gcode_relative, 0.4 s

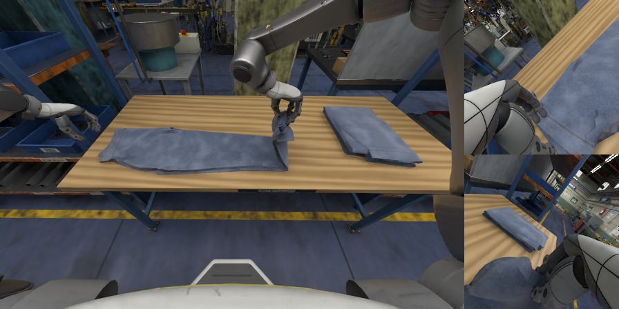R 587 -185 202, 0 -21 -98, 0 -98 21, 3, tips 16 36 135, 26 55 136, 7 56 136, -11 52 132. L 586 553 132, 0 0 -100, -94 34 0, 41, tips 14 -22 134, 25 -80 135, 7 -79 136, -11 -80 131. Base. Head 0 49. Camera 133 2 525, 66 0 -75, 0 -100 0

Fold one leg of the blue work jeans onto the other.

T1 G91 G1 X0.0 Y0.0 Z0.0 A0.0 B0.0 C0.0 S0.5
